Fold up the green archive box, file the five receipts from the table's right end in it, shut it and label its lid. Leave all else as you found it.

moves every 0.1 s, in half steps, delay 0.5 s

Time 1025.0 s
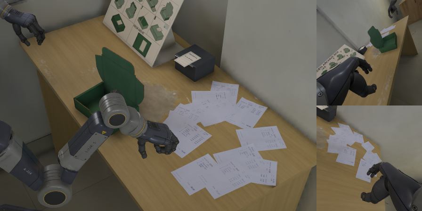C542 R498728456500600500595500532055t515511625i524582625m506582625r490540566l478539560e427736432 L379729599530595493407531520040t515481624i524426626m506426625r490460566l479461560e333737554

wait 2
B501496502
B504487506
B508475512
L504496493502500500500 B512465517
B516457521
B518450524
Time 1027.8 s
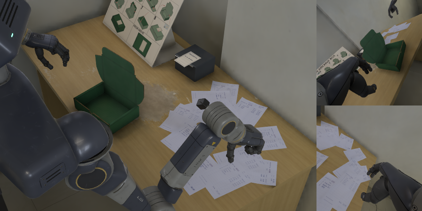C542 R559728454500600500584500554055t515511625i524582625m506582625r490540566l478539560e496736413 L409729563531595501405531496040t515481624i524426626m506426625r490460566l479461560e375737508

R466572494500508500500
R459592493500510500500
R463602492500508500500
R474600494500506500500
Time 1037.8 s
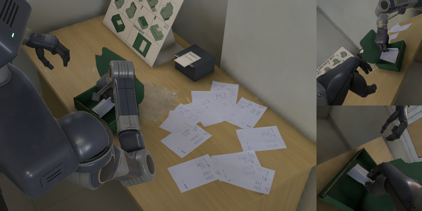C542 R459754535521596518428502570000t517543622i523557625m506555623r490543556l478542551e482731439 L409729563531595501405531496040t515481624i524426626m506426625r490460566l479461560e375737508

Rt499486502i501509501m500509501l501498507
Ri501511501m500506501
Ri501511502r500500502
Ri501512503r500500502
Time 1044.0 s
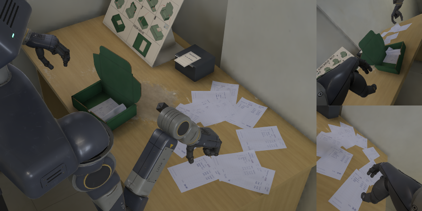C542 R531745465500600500586500550056t515511625i524583625m506582625r490541566l479539560e472746406 L409729563531595501405531496040t515481624i524426626m506426625r490460566l479461560e375737508

R500510498
hold
Rt501503500i500497500m500498500
Rt501505500l500500499
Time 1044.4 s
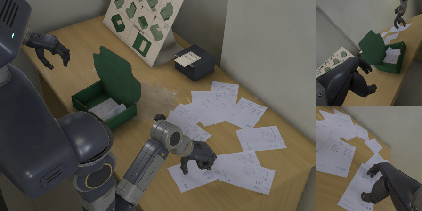C542 R528759466500600500591500541056t515511625i524583625m506582625r490541566l479539560e464747401 L409729563531595501405531496040t515481624i524426626m506426625r490460566l479461560e375737508

Rt501511499i500495500m500495499r500500497l501500498
R499508496t501516499i499493500m500493499l501500497
Rt501516498m500493499
Rt501514498i500493499m500493499r500500497l501500497
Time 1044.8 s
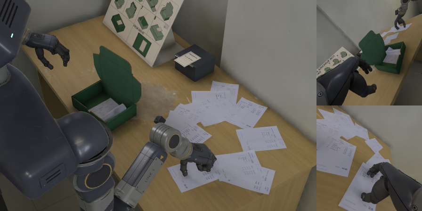C542 R528759466500600500591500540056t514511624i524582625m506582625r490541566l479539560e464747401 L409729563531595501405531496040t515481624i524426626m506426625r490460566l479461560e375737508

Rt501507499i500494499m500494500
Rt500501500m500496500r500500497l501500497
Rt500498501i500497500m500498501r500500497
Rt500497501l500500499
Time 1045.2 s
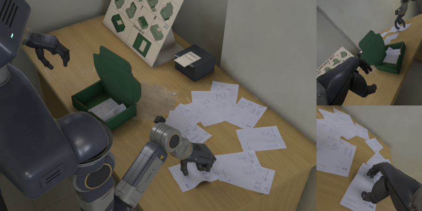C542 R528760466500600500591500541042t515519624i523577625m506576624r490541563l479539557e464747401 L409729563531595501405531496040t515481624i524426626m506426625r490460566l479461560e375737508

Rt499495501i500500501m500501501r499500500l500501501
Rt499492502i500502501m500504501r499500503l500500503
Rt499490502i500504501m500505501r500500504l500499503
Rm500505500l499501504
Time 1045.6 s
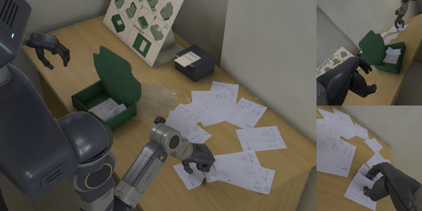C542 R529760466501600501591499540026t516529623i523571624m506570624r491540560l480539554e463747400 L409729563531595501405531496040t515481624i524426626m506426625r490460566l479461560e375737508

Rt500491501i501504500m500504500r500500502l500501503
Rt500491501r500500502l500501503
Rt500490501r500500502
Rt500496500i500498500m500497500r500500502
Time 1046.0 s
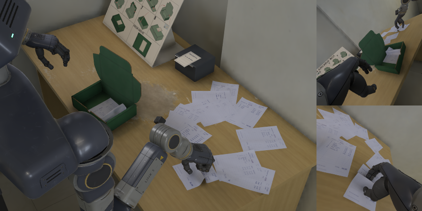C542 R529760466501600501591499540030t515526623i523571625m506571625r490540561l479539555e463747401 L409729563531595501405531496040t515481624i524426626m506426625r490460566l479461560e375737508

Rt500504500m500498500
Rt500510498i499495499m500496499r500500498l500500498
Rt501515497i499494499m500495499r500500497l501500497
Rt501514497i499494499
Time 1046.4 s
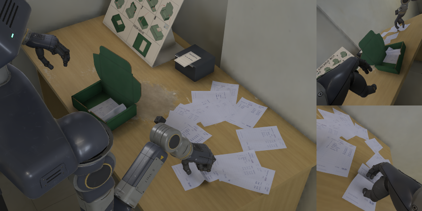C542 R529759466500600501591500540039t515522624i524576625m506576625r490540565l479539560e464747401 L409729563531595501405531496040t515481624i524426626m506426625r490460566l479461560e375737508

Rt501509498m500496499r500500497l501501497
Rt500505500i500495500m500497500r500500497
Rt500504500i500495500m500497500l500500498
Rt500501500r500500497l500500498
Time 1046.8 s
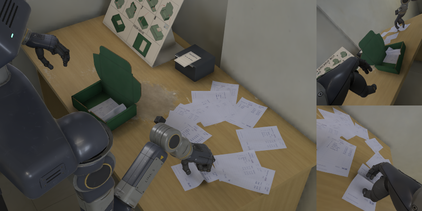C542 R529760466500600501591499540024t516532622i523571624m506571624r490540563l479540558e464747401 L409729563531595501405531496040t515481624i524426626m506426625r490460566l479461560e375737508

Rt500503499i500495499m500497499l500500498
Rt500501500i500497500m500498500r500501497l500500498
Rt500503500i499496500m500497500l500501498
Rt500503500l500501498
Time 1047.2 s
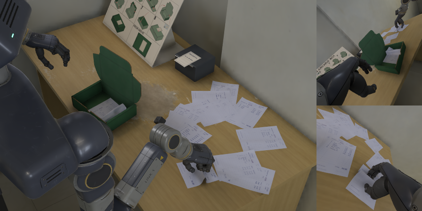C542 R529760466501600501591499540014t516538621i523568624m506567624r490540560l479540555e463747400 L409729563531595501405531496040t515481624i524426626m506426625r490460566l479461560e375737508

R499504496t500504500i499496500m500497500r499501499
Rt500504499i500496499m500497499l500501499
Ri500496499m500497499r499501499
R500502498t500503499i500497499m500497499r500502499
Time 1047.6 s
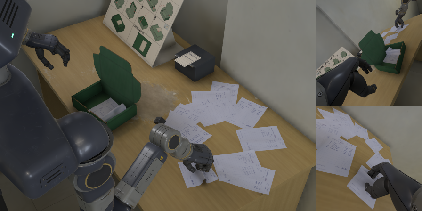C542 R529760466501600501591499540009t516540621i523564624m506564623r491541557l479540553e463747400 L409729563531595501405531496040t515481624i524426626m506426625r490460566l479461560e375737508

Ri500498500m500498500
hold
Ri500498500
Rt500503499m500498500
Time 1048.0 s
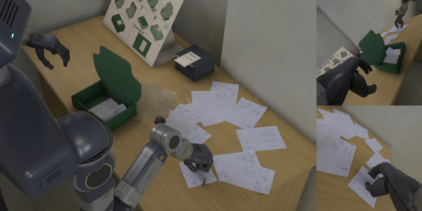C542 R529760466500600501591499540001t516544621i523560623m506561623r490542556l478542551e463747400 L409729563531595501405531496040t515481624i524426626m506426625r490460566l479461560e375737508

R497500497
R497498497i500498500
R500492498t500504499
R501484498
R500470498i500497499m500498499
R500450498m500497499
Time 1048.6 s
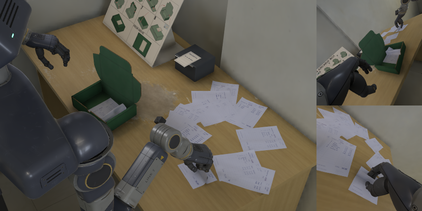C542 R528760466500600500591500540000t516544621i523558624m506559623r490543556l478542551e463747401 L409729563531595501405531496040t515481624i524426626m506426625r490460566l479461560e375737508

R500426498
R500410498
R500412498t500505498
R500426498e559480540
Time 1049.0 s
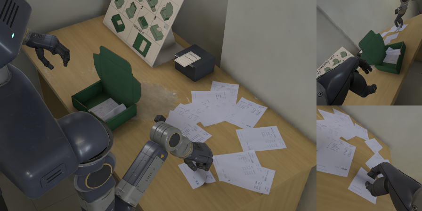C542 R528756466500600500591500541000t516545621i523558624m506559623r490543556l478542551e465747402 L409729563531595501405531496040t515481624i524426626m506426625r490460566l479461560e375737508

R500452498e543484527
R501480498
R500496498
hold
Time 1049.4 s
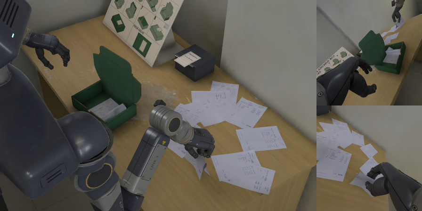C542 R528739466500600500591500540000t516545621i523558624m506558623r490543556l478542551e476745411 L409729563531595501405531496040t515481624i524426626m506426625r490460566l479461560e375737508

hold
R489482507500488498500
R479468515500478498500
R479470515500480500500
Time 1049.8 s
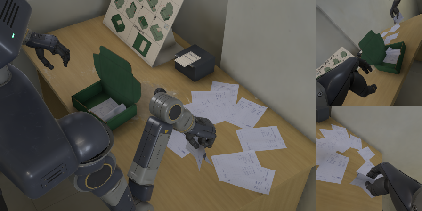C542 R528732466500600500591500541000t516545621i523558624m506558623r490543556l478542551e481743414 L409729563531595501405531496040t515481624i524426626m506426625r490460566l479461560e375737508

R482478512500484500500
R482480510500486500500
R482482512500484500500
R484482512500486500500
R484478512501486498500t500505499e491492533
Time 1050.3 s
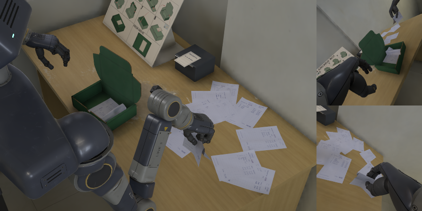C542 R525728469501600500586499551000t516545621i523558624m506558623r490543556l478542551e484741417 L409729563531595501405531496040t515481624i524426626m506426625r490460566l479461560e375737508

R484478512500486498500e453494561
R473482517500480500500e424490578
R460484522500474500500i499496499m500497499e414484578
R455482525498472499500t500505498e419476573
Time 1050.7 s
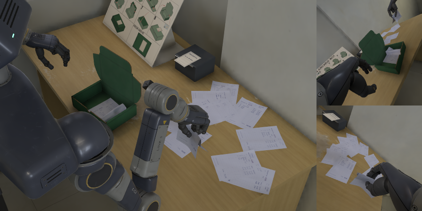C542 R522724471501600500580499559000t516545621i523558624m506558623r490543556l478542551e487739420 L409729563531595501405531496040t515481624i524426626m506426625r490460566l479461560e375737508

R450482530498468499500e426470561
R434488540500458498500i499495499e430474543
R418492546500452498500e435480528
R413496549500450498500m500497499e446484515
